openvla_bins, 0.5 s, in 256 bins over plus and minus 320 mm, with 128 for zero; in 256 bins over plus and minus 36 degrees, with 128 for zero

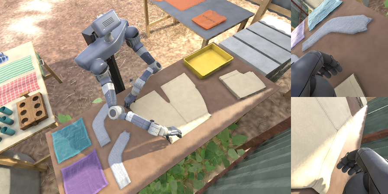R 203 294 1105, 28 75 59, 84 -49 22, 56, tips 15 11 124, 21 82 126, 4 82 125, -12 82 122, -28 85 109. L -128 55 1297, 9 54 84, 85 -49 22, 56, tips 15 -12 124, 21 -83 126, 4 -82 125, -12 -83 121, -27 -85 109. Base. Camera 1959, -9 -53 -84

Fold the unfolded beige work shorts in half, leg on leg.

129 130 131 131 132 125 148 128 128 128 128 128 128 128 128 128 128 128 128 128 128 128 129 130 131 130 129 127 148 128 128 128 128 128 128 128 128 128 128 128 128 128 128 128 128 128 128
